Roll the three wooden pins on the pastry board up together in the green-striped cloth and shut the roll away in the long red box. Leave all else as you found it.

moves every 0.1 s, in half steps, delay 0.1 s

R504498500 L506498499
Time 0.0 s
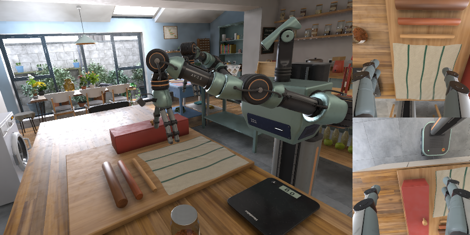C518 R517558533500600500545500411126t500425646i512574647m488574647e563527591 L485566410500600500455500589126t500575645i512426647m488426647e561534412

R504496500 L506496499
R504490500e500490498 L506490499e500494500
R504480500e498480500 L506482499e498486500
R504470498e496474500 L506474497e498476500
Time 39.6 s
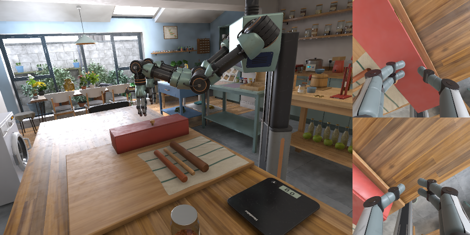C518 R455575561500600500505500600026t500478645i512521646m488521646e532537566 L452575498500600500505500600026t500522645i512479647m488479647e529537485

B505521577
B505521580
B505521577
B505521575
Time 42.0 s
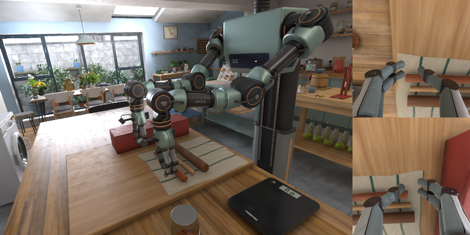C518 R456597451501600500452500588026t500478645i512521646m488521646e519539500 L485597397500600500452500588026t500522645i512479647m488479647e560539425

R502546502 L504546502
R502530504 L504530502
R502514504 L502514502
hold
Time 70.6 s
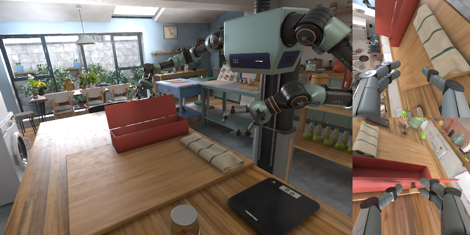C518 R451560530496559419415456472036t500473645i512527647m488526646e524511610 L546572426420552530552585491044t500531646i512470647m488470647e673545411

R511460495530508481500
R511466493533508488500
R509468493536510496500
R511470491537510504500
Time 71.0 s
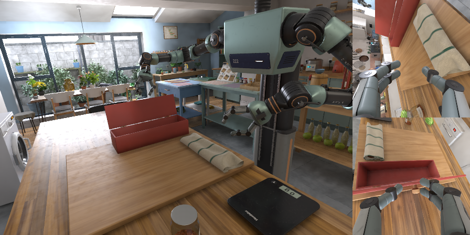C518 R453553529500576435409473469036t500473645i512526647m488526646e521509609 L547572426420552530552585491044t500531646i512470647m488470647e673545411

R517476488535508508500
R522482483533508510500
R529490473530506513500
R541496453526504513500
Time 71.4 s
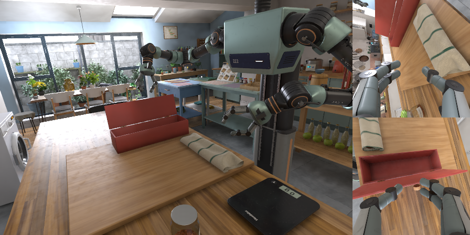C518 R456549527491590456408476468036t500473645i512526647m488526646e518514605 L546572426420552530552585491044t500531646i512470647m488470647e673545411

R550498440524502513500
R557502433517502512500
R564506428509502509500t500498500i500502500m500502500
R569524430501500508500t500489500i500511500m500510500
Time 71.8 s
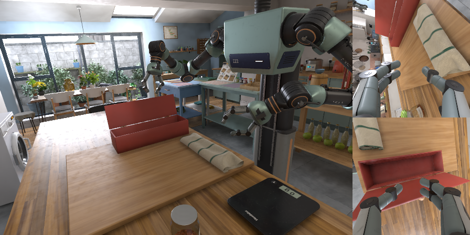C518 R466550514482594470410472466036t500473645i512526647m488526646e516537587 L546572426420552530552585491044t500531646i512470647m488470647e673545412

R569546436497498506500t500481500i500519500m500519500
R564568446495498507500t500475500i500525500m500525500
R559580453497500506500t500474500i500528500m500528500
R550582460504504502500t500472500i500526500m500526500
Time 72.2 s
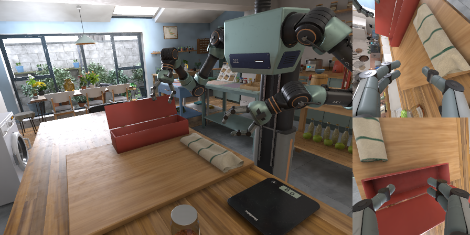C518 R480561501477592467412466466076t500453646i512545647m488545647e529558566 L547572426420552530552585491044t500531646i512470647m488470647e673545411

R545580467510504499500t500481500i500517500m500517500
R535568474512504497500t500488500i500513499m500513499
R524546485510504497500
R513526494506502497500t500497500
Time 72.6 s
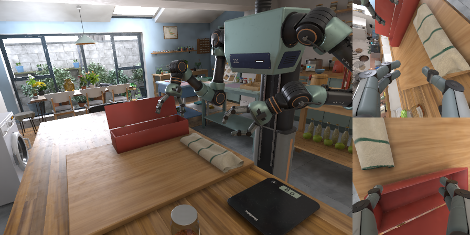C518 R489577494478594474411470467122t500430646i512568647m488568647e555569543 L547572425420552530552585491044t500531646i512470647m488470647e673545412

hold
R500500504t500499500
hold
hold
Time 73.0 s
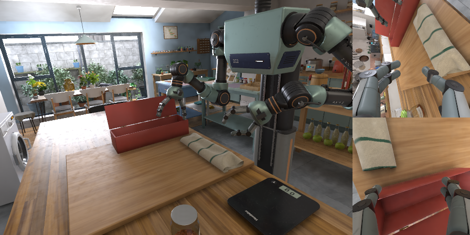C518 R490579493478594475410471467126t500427646i512571647m488571646e560570538 L547572426420552530552585491044t500531646i512470647m488470647e673545411

hold
hold
R498498504
hold
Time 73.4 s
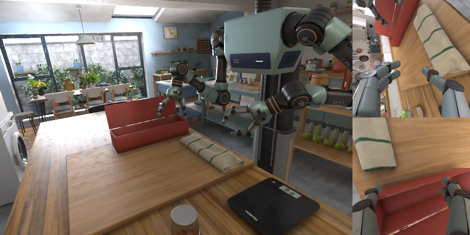C518 R490579493478594475410471467126t500428646i512571647m488571646e560570537 L547572425420552530552585491044t500531646i512470647m488470647e673545411

hold
hold
L502498502
B499501501
B496508504
